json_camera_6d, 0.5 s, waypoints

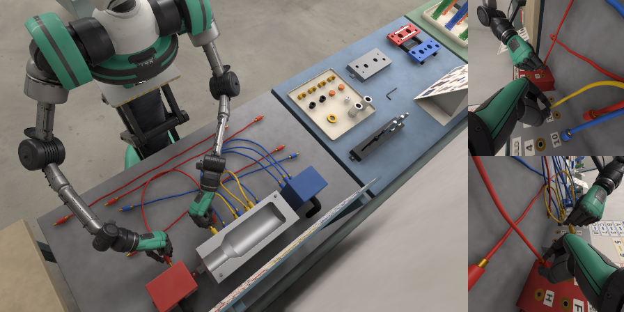R -226 334 945, 32 82 47, 79 -51 35, 6, tips 16 32 124, 16 59 125, 7 45 63, -10 43 56, -22 42 51. L -92 238 977, 32 85 41, 79 -48 38, 0, tips 11 -40 122, 17 -51 123, 6 -45 63, -10 -43 56, -22 -41 51. Base. Camera 1068, 10 -45 -89
{"right": {"position": [-0.226, 0.334, 0.945], "rotation": [-0.527, -0.255, 0.811, 0.787, -0.507, 0.351], "gripper": 0.006, "thumb": [0.016, 0.032, 0.124], "index": [0.016, 0.059, 0.125], "middle": [0.007, 0.045, 0.063], "ring": [-0.010, 0.043, 0.056], "little": [-0.022, 0.042, 0.051]}, "left": {"position": [-0.092, 0.238, 0.977], "rotation": [-0.520, -0.206, 0.829, 0.791, -0.482, 0.376], "gripper": 0.000, "thumb": [0.011, -0.040, 0.122], "index": [0.017, -0.051, 0.123], "middle": [0.006, -0.045, 0.063], "ring": [-0.010, -0.043, 0.056], "little": [-0.022, -0.041, 0.051]}, "base": [0.000, 0.000, 0.000]}

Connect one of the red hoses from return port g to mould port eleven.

{"right": {"position": [-0.225, 0.341, 0.948], "rotation": [-0.522, -0.259, 0.813, 0.792, -0.501, 0.349], "gripper": 0.000, "thumb": [0.016, 0.040, 0.122], "index": [0.017, 0.052, 0.123], "middle": [0.007, 0.045, 0.063], "ring": [-0.011, 0.043, 0.056], "little": [-0.021, 0.041, 0.052]}, "left": {"position": [-0.084, 0.202, 0.952], "rotation": [-0.522, -0.225, 0.823, 0.789, -0.495, 0.365], "gripper": 0.018, "thumb": [0.015, -0.023, 0.125], "index": [0.015, -0.070, 0.126], "middle": [0.006, -0.044, 0.071], "ring": [-0.010, -0.040, 0.066], "little": [-0.022, -0.040, 0.057]}, "base": [0.000, 0.000, 0.000]}
